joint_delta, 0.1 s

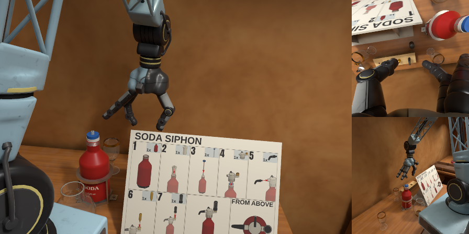R joints 20 15 17 123 -4 44 -93, 564 -42 250, -1 2 -100, -3 100 2, 61, tips 0 -43 176, 30 121 161, 0 41 178, -30 124 157. Torso joints 521. Camera -153 -309 632, 88 22 -43, 27 -96 7

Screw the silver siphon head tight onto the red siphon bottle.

R528554478456481492479501t500499500i500504497m500500500r500499501
